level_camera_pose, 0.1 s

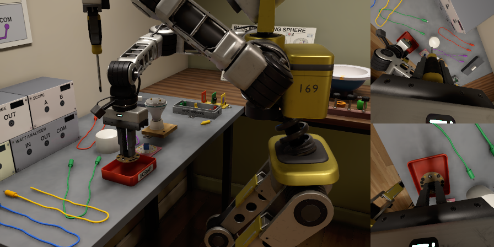R -159 427 908, 0 100 0, -90 0 44, 15. L -249 153 1047, -1 100 0, -22 -1 98, 31. Base. Camera 496, 0 36 93, 100 1 0
R460607477500600500410500544015 L438538512499600500478499598031 B500500500

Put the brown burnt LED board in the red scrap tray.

R461612477500600500410500544000 L438538512499600500478499598000
